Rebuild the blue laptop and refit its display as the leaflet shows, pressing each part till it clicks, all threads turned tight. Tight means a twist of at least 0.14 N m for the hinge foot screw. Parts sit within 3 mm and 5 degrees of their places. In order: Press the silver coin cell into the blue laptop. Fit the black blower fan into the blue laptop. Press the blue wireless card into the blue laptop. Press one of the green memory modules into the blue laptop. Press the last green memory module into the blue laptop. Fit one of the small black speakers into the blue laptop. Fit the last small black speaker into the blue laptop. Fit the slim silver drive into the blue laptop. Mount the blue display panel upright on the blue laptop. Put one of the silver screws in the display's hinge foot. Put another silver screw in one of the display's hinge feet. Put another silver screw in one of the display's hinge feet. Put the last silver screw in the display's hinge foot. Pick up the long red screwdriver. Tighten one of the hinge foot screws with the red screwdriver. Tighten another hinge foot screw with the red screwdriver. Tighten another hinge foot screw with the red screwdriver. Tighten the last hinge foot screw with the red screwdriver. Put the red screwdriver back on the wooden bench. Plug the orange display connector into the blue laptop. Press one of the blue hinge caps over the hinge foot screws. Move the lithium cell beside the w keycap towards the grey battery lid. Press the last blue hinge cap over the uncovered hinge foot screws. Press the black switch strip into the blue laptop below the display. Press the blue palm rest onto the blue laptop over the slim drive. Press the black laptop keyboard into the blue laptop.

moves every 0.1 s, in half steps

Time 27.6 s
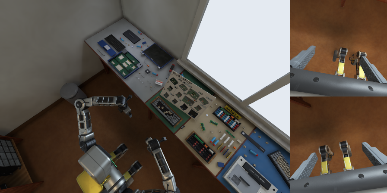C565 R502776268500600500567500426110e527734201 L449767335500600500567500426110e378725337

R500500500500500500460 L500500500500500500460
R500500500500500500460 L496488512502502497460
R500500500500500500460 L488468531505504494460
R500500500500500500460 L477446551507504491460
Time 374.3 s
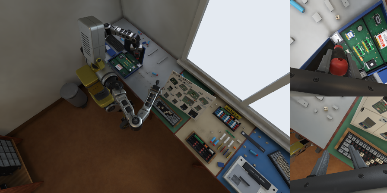C565 R508777377501597526600500496048e475715299 L468774485499600498402500520032e403721518

L499506502502608501500
L498506503500610500500e504498498
L498506503500610500500
L498506503500608500500
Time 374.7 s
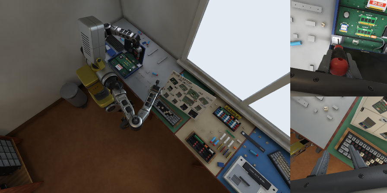C565 R508777377501597526600500496048e475715299 L467774486498600499445500584032e404721518

L500506503502608501500
L500506503502608501500e504496498
L500506503500602500500
L500506503500566500500
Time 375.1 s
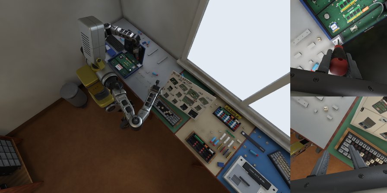C565 R508777377501597526600500496048e475715299 L467774486498600501518500598032e404720518

hold
hold
hold
L499498502501502498500
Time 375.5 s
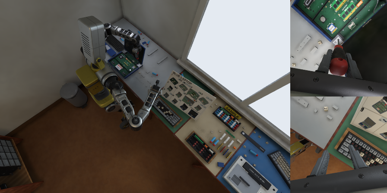C565 R508777377501597526600500496048e475715299 L467774486498600501529500596032e404720518

L499490502501494498500
L499488502500458500500
L500492500500418500500
L501498498500398500500e502496501
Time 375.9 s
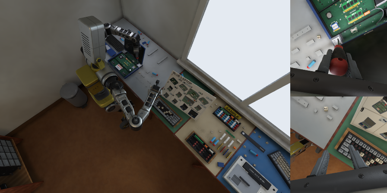C565 R508777377501597526600500496048e475715299 L467772486498600501489499599032e404720518

L501500498500394500500
L501500498500394500500
L500500497500394500500
L501498498500394500500e499496502
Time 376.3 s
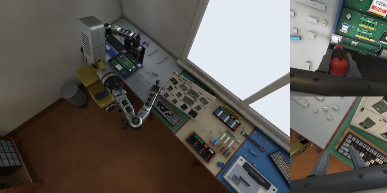C565 R508777377501597526600500496048e475715299 L467772486498600499422499563032e404720518

L501500498500394500500
L502500501500392500500
L500500500500392500500
L501498498500394500500e499494502
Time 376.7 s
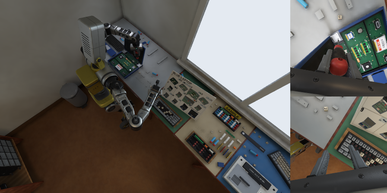C565 R508777377501597526600500496048e475715299 L468772486499600498400499499032e403720518

L501500498502394501500
L502500501500394500500
L502500501500394500500
L502498501500394500500e499496502
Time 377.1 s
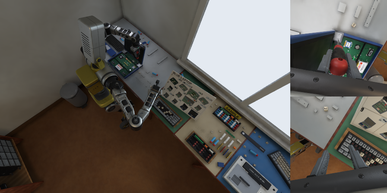C565 R508777377501597526600500496048e475715299 L468772486501600498437499422032e403720518

L500500500500394500500
L500500500501392498500
L500500503500392500500
L500498503500394500500e502496501
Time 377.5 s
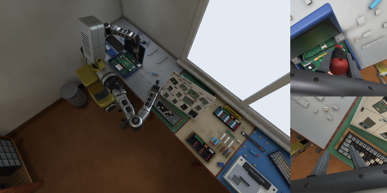C565 R508777377501597526600500496048e475715299 L468772486502600500501500400032e403720518

L500500503500394500500
L500500500500394500500
L499500502500394500500e503498500
L499500502500394500500
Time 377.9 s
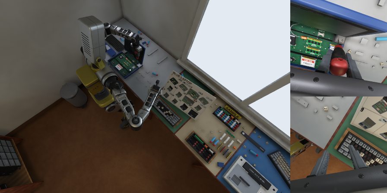C565 R508777377501597526600500496048e475715299 L468772486501600501571500430032e403720518

L500500500501400498500
L498510499500436500500
L498518499500484500500
L500514500500540500500e499498502
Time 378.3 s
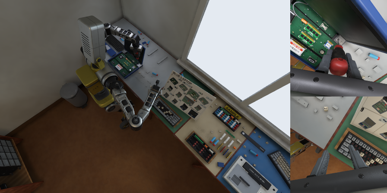C565 R508777377501597526600500496048e475715299 L468774486501600502595500469032e403721518

L500508500500582500500
L501508498500602500500
L501508498500608500500
L501508498499610502500
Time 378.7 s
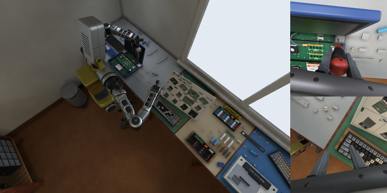C565 R508777377501597526600500496048e475715299 L468774486502600501547500412032e403720518

L500508500499610502500e499498502
L500508500500608500500
L498508499500608500500
L498508499500608500500
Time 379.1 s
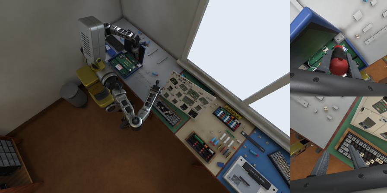C565 R508777377501597526600500496048e474715299 L468774486502600500471500404032e403720518

L498508499499610502500
L498508499499610502500e504500498
L498508499500608500500e500496500
L497508500500608500500
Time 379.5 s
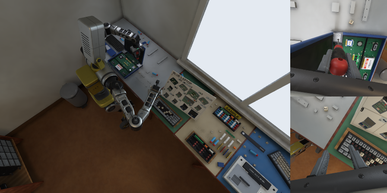C565 R508777377501597526600500496048e474715299 L468774485501600499412500453032e403720518

L497508500500610500500
L499508502500610500500
L499508502502608501500
L499508502502608501500e504498498
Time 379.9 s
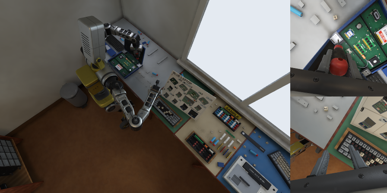C565 R508777377501597526600500496048e475715299 L468774485499600498402500520032e403721518

L499508502500608500500e504496498
L498508503500608500500
L498508503500610500500
L499508502500610500500
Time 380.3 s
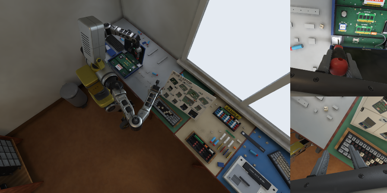C565 R508777377501597526600500496048e475715299 L467774486498600499445500584032e403720518

L500508503502608501500
L500508503502608501500e503494500
L500508503500602500500
L500506503500566500500
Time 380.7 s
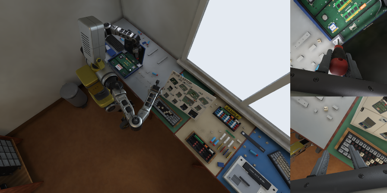C565 R508777377501597526600500496048e475715299 L467774486498600501524499597032e404719518

hold
L499506502
hold
hold
L499498502500502500500
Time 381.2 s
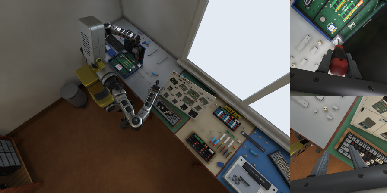C565 R508777377501597526600500496048e475715299 L467774486498600501529500596032e404719518

L499490502500494500500
L500488500500458500500
L501492498500418500500
L501498498500398500500
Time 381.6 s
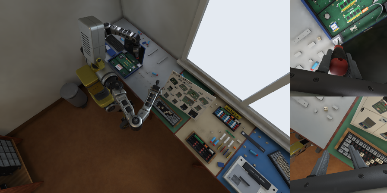C565 R508777377501597526600500496048e475715299 L467772486498600500499500600032e404719518

L500500500502394501500e497496500
L500500500502394501500
L501500498500394500500
L501500498501394498500e496500502
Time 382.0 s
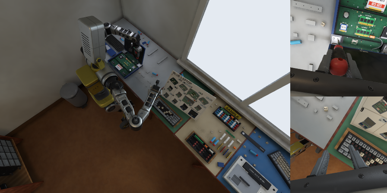C565 R508777377501597526600500496048e475715299 L467772486498600500436499577032e404719518

L501500498501394498500
L501500498500392500500
L501500498500392500500e497498500
L502500501500394500500
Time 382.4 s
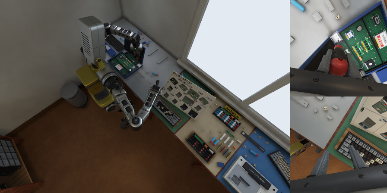C565 R508777377501597526600500496048e475715299 L468772485499600499400499499032e403719518

L502498501500394500500
L500498500500394500500e496492502
L500500500500394500500
L502500501500394500500
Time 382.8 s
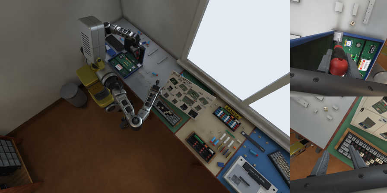C565 R508777377501597526600500496048e474715299 L468772486501600499430500429032e403718518

L502500501500392500500
L502500501501392498500
L500500500501394498500e496494502
L499500502500394500500
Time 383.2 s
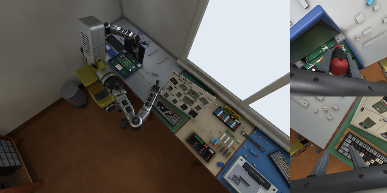C565 R508777377501597526600500496048e475715299 L468772486502600500501500400032e403718518

L499498502498394499500
L499500502500394500500
L499500502500394500500e500496500
L500500500500392500500
